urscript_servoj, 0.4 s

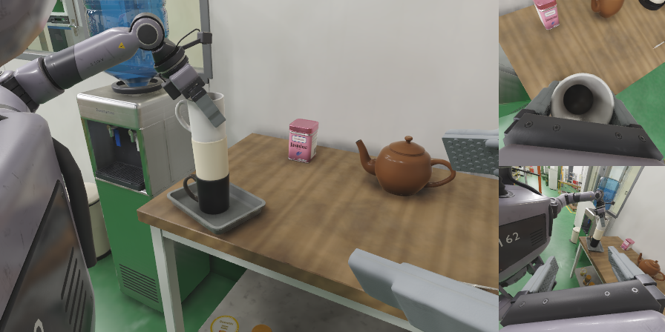R joints 66 27 -24 98 -56 88 -58, 377 -72 374, -31 91 -27, 82 40 41, 94. L joints 89 108 -66 111 -85 79 10, 358 541 244, 54 2 -84, 8 -100 3, 84. Torso joints 340. Camera 232 -209 488, 24 86 -44, 96 -27 -1
servoj([1.1494, 0.4635, -0.4276, 1.7128, -0.9734, 1.5280, -1.0083]) # right
rq_move(0) # right
servoj([1.5485, 1.8790, -1.1459, 1.9343, -1.4812, 1.3719, 0.1715]) # left
rq_move(27) # left
set_torso([0.340])

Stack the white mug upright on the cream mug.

servoj([1.1508, 0.4629, -0.4279, 1.7115, -0.9733, 1.5282, -1.0078]) # right
servoj([1.5434, 1.8789, -1.1557, 1.9325, -1.4804, 1.3638, 0.1675]) # left
rq_move(0) # left
